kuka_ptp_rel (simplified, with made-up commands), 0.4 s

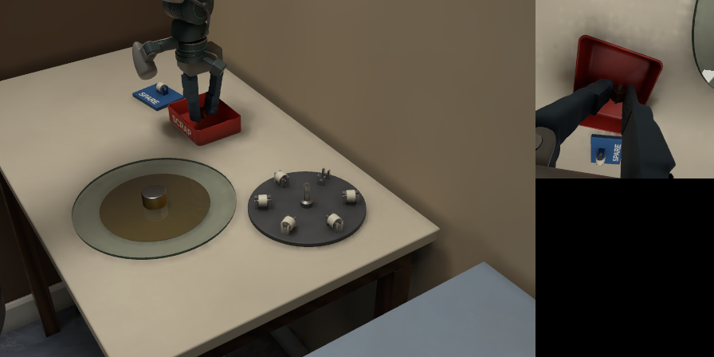R joints -34 62 74 -1 45 -73, 582 376 39, -1 -2 -100, -95 -30 1, 20. Torso joints 266. Base. Camera 375 -898 777, 22 79 -58, 96 -28 -2

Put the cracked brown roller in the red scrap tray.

PTP_REL {A1 -0.12, A2 1.59, A3 -0.54, A4 0.01, A5 -1.04, A6 -0.11}
GRIP(0.0)
